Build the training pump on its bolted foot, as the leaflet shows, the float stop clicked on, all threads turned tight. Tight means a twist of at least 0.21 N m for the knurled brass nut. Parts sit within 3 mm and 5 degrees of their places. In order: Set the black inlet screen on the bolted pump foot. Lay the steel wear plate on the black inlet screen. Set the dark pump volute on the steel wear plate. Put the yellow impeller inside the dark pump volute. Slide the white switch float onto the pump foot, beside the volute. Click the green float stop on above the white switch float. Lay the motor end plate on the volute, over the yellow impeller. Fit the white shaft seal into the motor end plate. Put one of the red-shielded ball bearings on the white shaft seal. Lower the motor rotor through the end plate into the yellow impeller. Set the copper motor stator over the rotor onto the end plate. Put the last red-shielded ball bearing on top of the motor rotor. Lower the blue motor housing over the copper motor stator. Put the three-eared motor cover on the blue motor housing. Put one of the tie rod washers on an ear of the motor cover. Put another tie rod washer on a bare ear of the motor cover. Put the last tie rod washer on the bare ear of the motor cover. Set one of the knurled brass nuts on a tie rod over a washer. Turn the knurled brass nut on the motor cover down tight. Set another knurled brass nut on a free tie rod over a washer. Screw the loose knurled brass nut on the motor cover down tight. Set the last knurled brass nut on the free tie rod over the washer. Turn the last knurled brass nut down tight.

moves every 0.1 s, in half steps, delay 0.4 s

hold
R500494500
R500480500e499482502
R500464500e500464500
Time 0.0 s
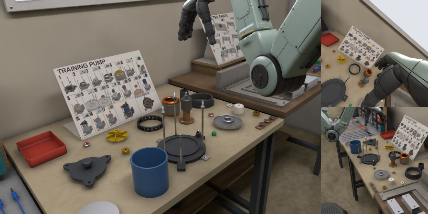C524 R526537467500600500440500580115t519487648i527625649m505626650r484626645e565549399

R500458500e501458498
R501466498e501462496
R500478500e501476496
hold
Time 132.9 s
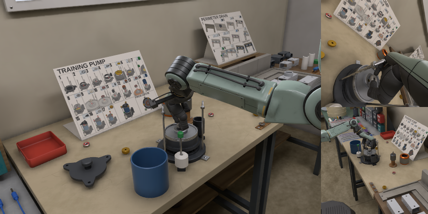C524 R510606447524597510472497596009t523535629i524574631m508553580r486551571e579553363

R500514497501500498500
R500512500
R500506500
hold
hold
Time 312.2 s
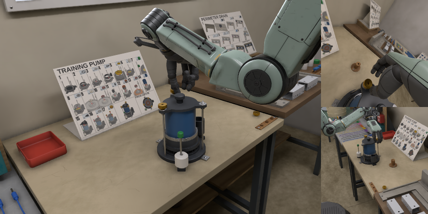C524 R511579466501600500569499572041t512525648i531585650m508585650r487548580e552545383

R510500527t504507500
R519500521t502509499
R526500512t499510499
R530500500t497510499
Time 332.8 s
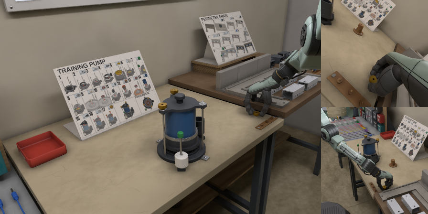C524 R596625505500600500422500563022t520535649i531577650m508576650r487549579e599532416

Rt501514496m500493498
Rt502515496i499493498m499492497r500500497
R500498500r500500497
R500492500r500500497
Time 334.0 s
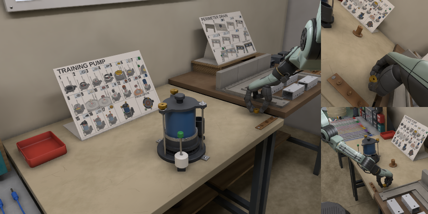C524 R596620505500600500422500563019t520537648i531575650m507574650r487550570e598534412

hold
R487484498500494500500
R470466493500486500500
R446458485500478500500
R428454479500470500500t502516496i499492498m500491497
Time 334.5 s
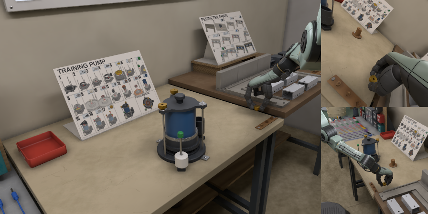C524 R596618505500600500422500563019t520537648i531575650m507574650r486552568e598535412

R417452478500466500500t502518495i498491497m500490496
R414450479499464502500t502521494i498490497m500489496
R414450479499462502500
R414448479500462503500
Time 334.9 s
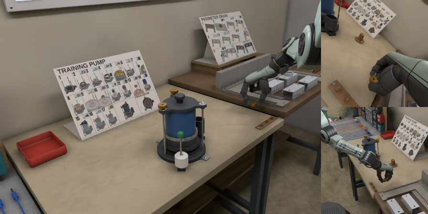C524 R587611502500600500415500552019t520537648i531575650m507574650r486552568e594537409

R414448479498464503500
R414448479498464503500
R414446479499464502500
R414448479499464502500
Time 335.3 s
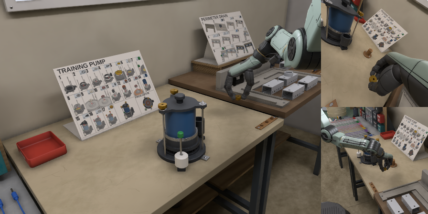C524 R568600498500600501404500527018t520537648i531575650m508574650r486552568e587538409

R413448480499464502500
R415448480498464503500
R421450479498464503500
R429454482499468502500
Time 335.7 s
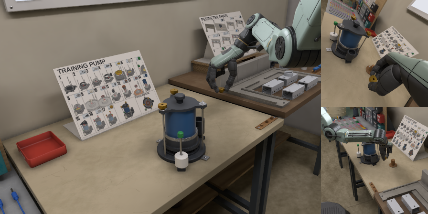C524 R549589493499600501400499500018t520537648i531575650m508574650r486552568e580536412

R447466488499478502500
R466478492499486502500t502517495i499492497m500491496r500500499
R484488495499492502500t501515496i499493498m500492497
R496496499t501514496
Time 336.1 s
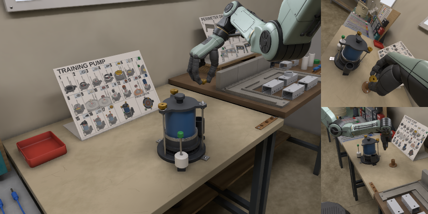C524 R532578488498600500404498473018t520537648i531575650m508574650r486552568e571532418

Ri499494498
hold
B499500500
B493500500
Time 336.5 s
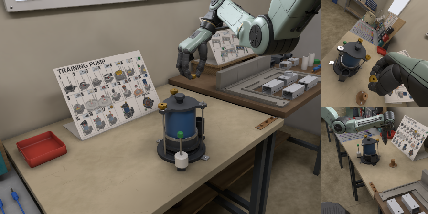C524 R525573487498600499407498464019t520537648i531575649m508574650r486552567e569530420

B482500500
B470500500
B460500500
R505494494502500501500 B452500500
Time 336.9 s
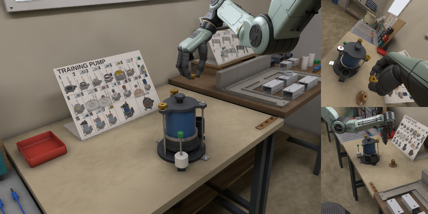C524 R525574486497600499407497464019t520537648i531575649m508574650r486552567e569530419

R502496497 B447500500
B446500500
B448500501
B453500501
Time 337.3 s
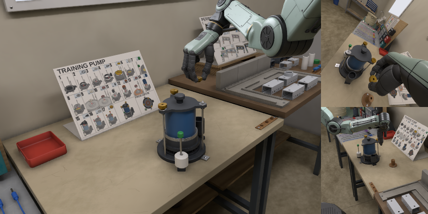C524 R533574474498600499407497464019t520537648i531575649m508574650r486552567e578530405

B461500501
B471500500
B482500500
hold
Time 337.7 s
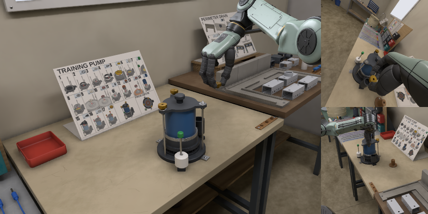C524 R546573454497600499407497463019t520537648i531575649m508574650r486552567e591530386

hold
hold
hold
hold
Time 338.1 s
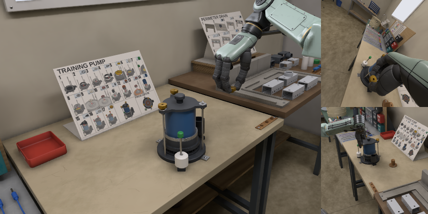C524 R552573445497600500407497463019t520537648i531575649m508574650r486552567e595530378

R488494493500494500500
R468494493500486500500
R446494489500478500500
R431490486499472502500
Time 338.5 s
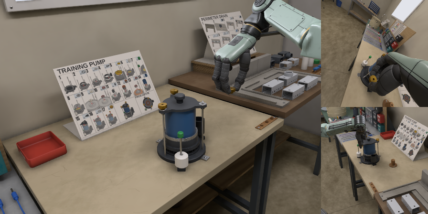C524 R551574446497600499407497463019t520537648i531575649m508574650r486552567e595530379

R427484481499470502500t502515495i499493498m499492496
R434478481499472502500t503518495i499492498m499490496
R454482485499480502500t503520494i498491497m499489495
R470490490499486502500t502521493i498490497
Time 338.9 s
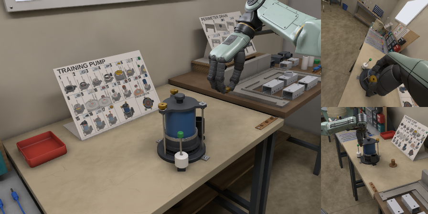C524 R543572444497600499412497452019t520537648i531575649m508574650r486552567e589526382

R484506495502492501500
R490518497502496501500t501514496i499493498m500493497
R494522498t501513496
R497520500
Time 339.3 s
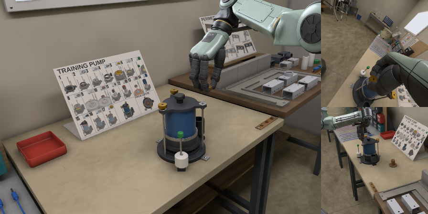C524 R530569440497600497423496437018t520537648i531575649m507574649r486552567e581520385

R500514500
R502508501
hold
R500502500
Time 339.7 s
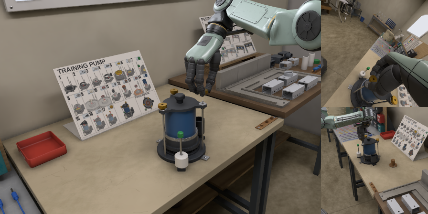C524 R528573439496600498425496434018t520537648i531575649m507574649r486552567e580520385

hold
hold
hold
R500506500498498499500
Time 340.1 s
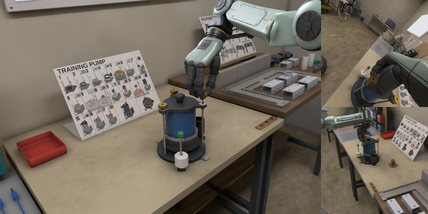C524 R528574440496600498425496434019t520537648i531575649m507574649r486552567e580520385

R500512503
R500512503
R500512500
R500512500
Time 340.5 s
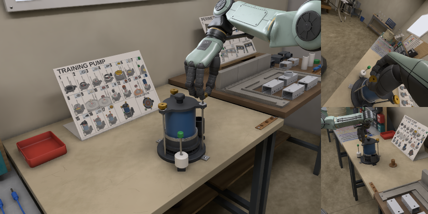C524 R528575439497600497425496434019t520537648i531575649m507574649r486552567e580520385

R500510500
Rt500515496
Rt500513496
hold
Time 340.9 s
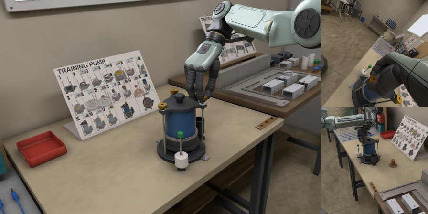C524 R528578440497600497425496434019t520537648i531575649m507574649r486552567e580519386

Rt500514496m500492497
R500502500500504500500t501518495i498491497m500490496
R501502498500528500500t501520494i498490497m500489496
R501502498500552500500
R500502500500562500500
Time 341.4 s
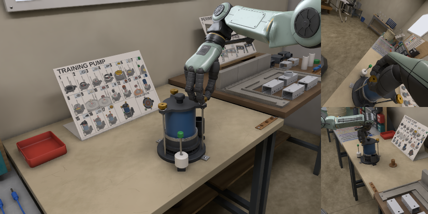C524 R528578440497600497425496434018t520537648i531575649m507574649r486552567e580519386

R500502500501570498500m500489495
R500502500501578498500
R500502500500580500500
R500502500500578500500
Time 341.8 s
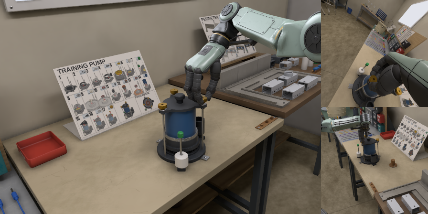C524 R528578440497600498408496461018t518538648i531575649m508574650r486552567e585529377

R500502500500576500500
R499502502500574500500
R499502502501572498500
R499502502501568498500
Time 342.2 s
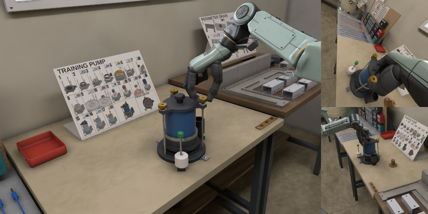C524 R528578440497600500402497519018t519537648i531575649m508574649r486552567e590541361

R499502502501568498500
R499502502500566500500t503520494
R499502502500566500500
R499502502501566498500
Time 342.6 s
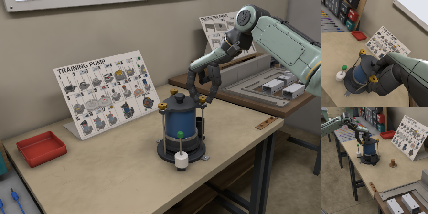C524 R528578439498600501425498567018t519537648i531575649m508574649r486552567e591546349

R499502502500566497500
R499504502498566499500
R499504502500568500500
R502502501498572499500
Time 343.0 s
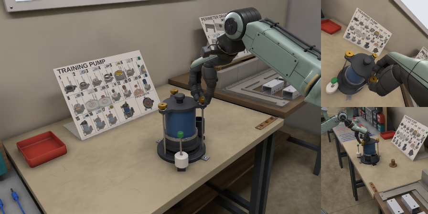C524 R528578439498600501467498594018t519537648i531574649m508574649r486552567e588547343

R500504503498574499500
R499504502498576499500
R500502500498578499500
R500504500497572498500t502514496i499495498m499494498
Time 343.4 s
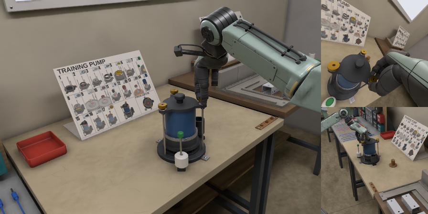C524 R528578439498600501519499598018t519537648i531574649m508574649r486552567e581545345

R500504500497544498500t501503500i500499500m500498500
R502502501498518499500t500499500i500501500m500501500
R502502501498506499500
Rt500500499i500501500m500501500
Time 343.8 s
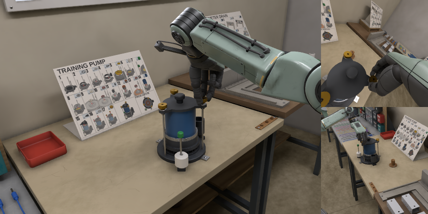C524 R527579440499600501569500572018t519536648i530574649m508573649r486552567e569538353

Rt500500499i500501500m500501500
Rt500497500i500504500m500504500
Rt501493500i500508500m500508500r500498505
Rm500508500r500499506
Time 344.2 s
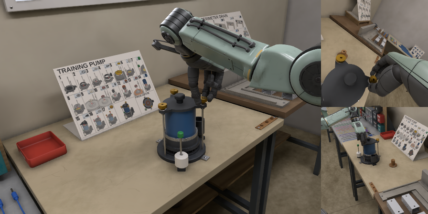C524 R528579440500600501575500566022t519534649i531575649m508575649r486552567e567536355

Rt501497501i500505501m500506501r500499506
Rr501499506
Rr501499505
Rr500498505
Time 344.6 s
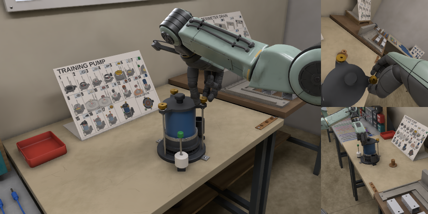C524 R528579440500600500575500566035t519528648i531582649m508582649r486551571e567536355

Rr500499503
Rt500500499
hold
hold
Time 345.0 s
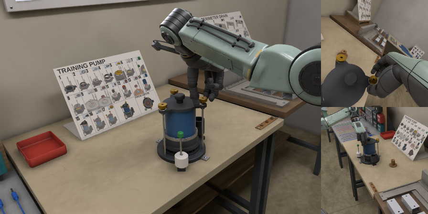C524 R527579440500600500575500566038t520527649i531584650m508585650r487549578e567536355

R503502520
R507502538
R511500538
R517500530t500503500
R526500519t499506500
R530500510t498508500
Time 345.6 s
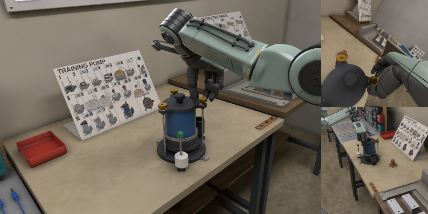C524 R528579442500600500575500566039t520526649i531584650m508585650r487549579e566534358

R534500498t496509499
R532500487t493507499
R522500477t491503499
R513500470t491499499
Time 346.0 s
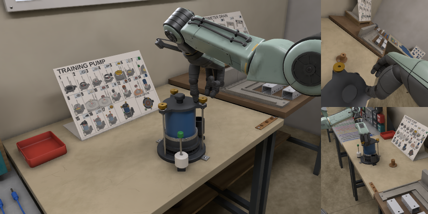C524 R531579448500600500575500566043t524523649i531584650m508585650r487549579e568534360

R500502467t493496500
R487502470t496493501
R478504479t499491501
R471504488t502490501
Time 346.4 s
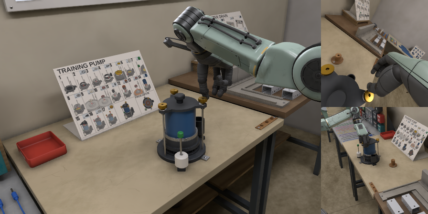C524 R537579446500600501576500566030t520535648i531584650m508585650r487549579e571537357

R470500500t504493501
R473498510t506495501
R478498519t508498501
R487498528t508502501
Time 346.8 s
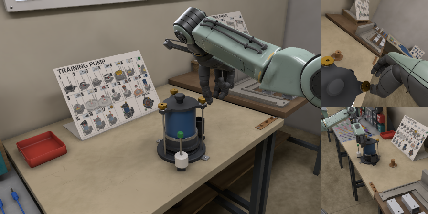C524 R535579441500600500575500566035t513530648i531584650m508585650r487549579e570538355

R500500530t507505500
R511500526t505507500
R521500518t502509499
R527498510t499510499
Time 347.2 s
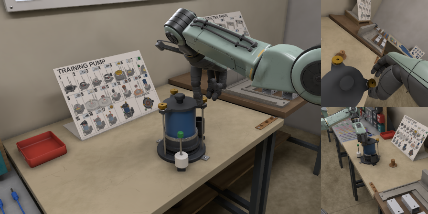C524 R529579443500600500575500566045t516520649i531584650m508585650r487549579e567534358

R530498500t496510499
R528500489t494507499
R522502477t491505499
R513502470t490499500
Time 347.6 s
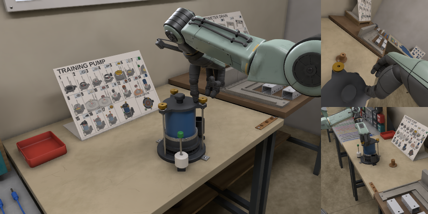C524 R531579448500600500575500566042t526524649i531584650m508585650r487549579e568534360

R500502467t491495500
R487502470t494491501
R477504478t497489501
R472502487t500488502
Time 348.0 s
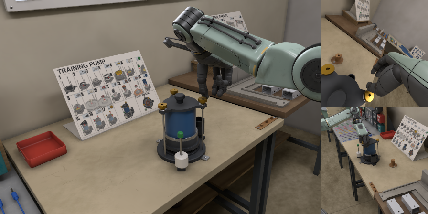C524 R537579446500600501575500566028t523537647i531584650m508585650r487549579e571537357

R470500497t503489502
R471500508t506492502
R477500520t508496501
R488500526t507501500
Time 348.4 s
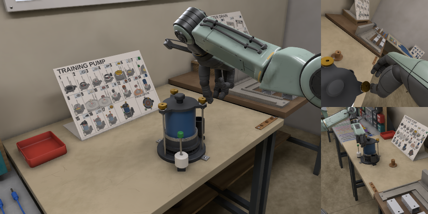C524 R535579441500600500575500566033t513532647i531584650m508585650r487549579e570538355

R502500527t505504500
R511498526t503506500
R521500518t501508499
R527500510t499510499
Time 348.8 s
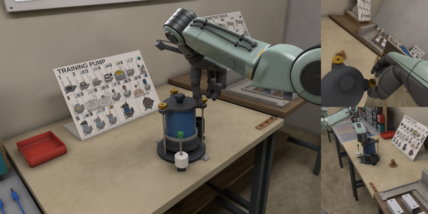C524 R529579443500600500575500566045t518520649i531584650m508585650r487549579e567534358

R530500500t496510499
R530500487t494507499
R524502475t490506499
R514502468t489501499
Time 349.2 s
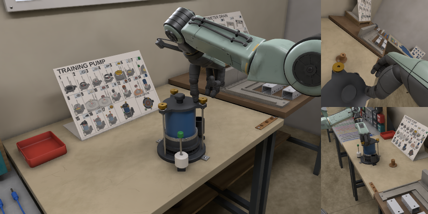C524 R531579448500600500575500566044t526521649i531584650m508585650r487549579e568534360

R502502464t490496500
R489502467t493492501
R478504473t497492501
R471502478t500492501
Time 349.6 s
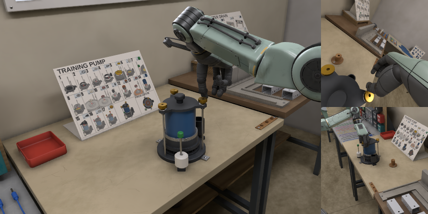C524 R537579446499600501576500565029t523536647i531584650m508585650r487549579e571537357

R468500489t502494501
R470500497t504498501
R477500500t504501501
R486500502t503502500
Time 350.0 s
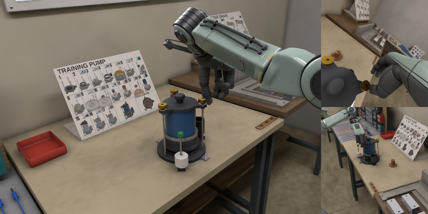C524 R534579440500600501575500566036t514529648i531584650m508585650r487549579e571538354

R492500504
R496498502
hold
R500500500
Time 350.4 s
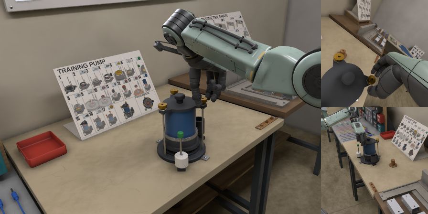C524 R528579439500600500575500566039t518527649i531584650m508585650r487549579e567536355

hold
hold
R503502520
R508504539
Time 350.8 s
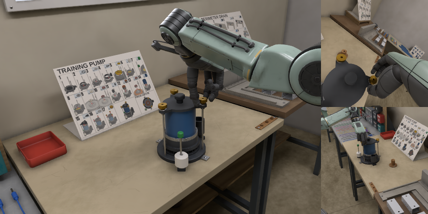C524 R527579440500600500575500566038t519528649i531584650m508585650r487549579e567536355

R513502540
R518500529
R526500519t501506499
R530500510t499509499
R533500500t496510499
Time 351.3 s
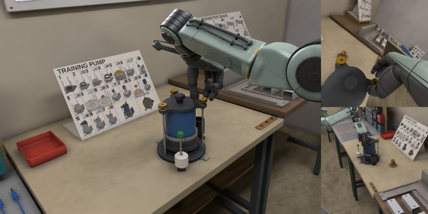C524 R528580445500600500575500566042t519523649i531584650m508585650r487549579e566533359

R532500487t493508499
R522500477t492504499
R513500470t491500500
R500502467t493496500
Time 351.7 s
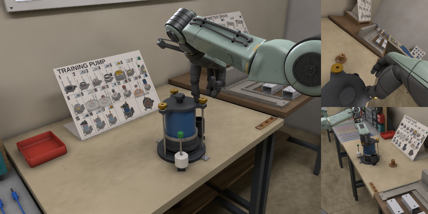C524 R533580449500600500575500566039t525527649i531584650m508585650r487549579e569534360

R489502472t495493501
R478502479t499491501
R472502487t501490502
R468500499t504491501
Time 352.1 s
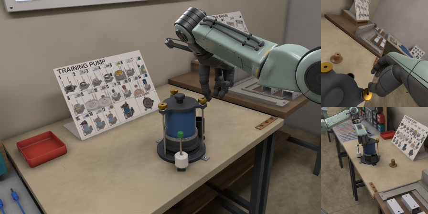C524 R537579445500600500575500566029t518536647i531584650m508585650r487549579e572538356

R470500510t506493501
R478500519t508497501
R488498526t508501501
R500500530t506504500
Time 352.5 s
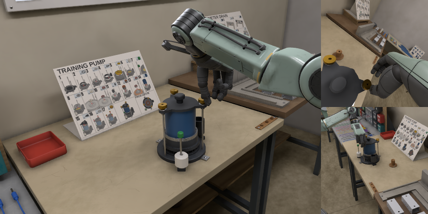C524 R533580441500600500575500566037t512528648i531584650m508585650r487549579e570537355

R511498528t505507500
R521500518t502509499
R526500509t499509499
R528500499t497509499
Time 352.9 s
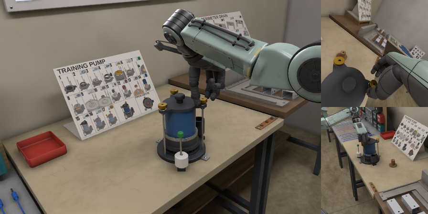C524 R529580445500600500575500566046t519520649i531584650m508585650r487549579e566534359

R528500489t495506499
R524500478t491505499
R514500468t489501499
R502502464t490496500
